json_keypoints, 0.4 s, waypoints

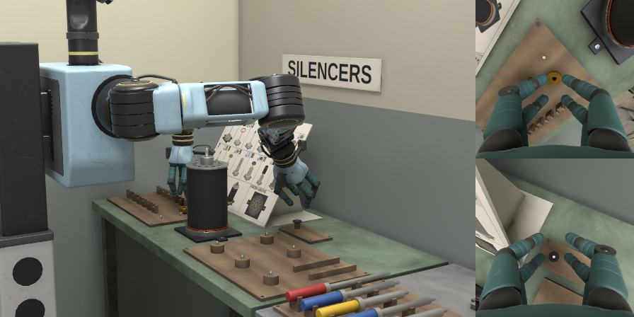R 611 5 80, 52 24 -82, 41 -91 0, 31, tips 19 -24 131, 19 24 131, -19 23 131, -19 -24 131. L 414 285 62, 0 0 -100, -73 -68 0, 19, tips 19 18 131, 19 -18 131, -19 -18 131, -19 18 131. Base. Camera -391 -1379 502, 50 85 -18, 86 -51 0
{"right": {"points": [549.0, -23.5, 178.5, 600.6, 28.4, 80.0, 621.8, -17.9, 79.9], "thumb": [18.5, -23.5, 131.1], "index": [18.6, 23.6, 131.2], "middle": [-18.6, 23.3, 131.3], "ring": [-18.6, -23.6, 131.0]}, "left": {"points": [414.1, 285.4, 182.5, 399.1, 271.9, 62.5, 428.0, 298.6, 62.4], "thumb": [18.7, 18.0, 130.7], "index": [18.6, -17.6, 131.2], "middle": [-18.6, -17.7, 130.8], "ring": [-18.6, 18.0, 130.9]}, "base": [0.0, 0.0, 0.000]}

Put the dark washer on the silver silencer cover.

{"right": {"points": [550.0, -24.5, 135.2, 596.9, 31.3, 36.5, 621.9, -13.5, 36.4], "thumb": [18.5, -24.0, 131.2], "index": [18.6, 23.7, 131.4], "middle": [-18.6, 23.6, 131.4], "ring": [-18.6, -24.0, 131.6]}, "left": {"points": [414.1, 285.6, 182.4, 399.1, 272.0, 62.5, 428.1, 298.7, 62.3], "thumb": [18.7, 18.5, 130.7], "index": [18.6, -17.5, 131.2], "middle": [-18.6, -18.2, 131.0], "ring": [-18.6, 17.4, 130.8]}}
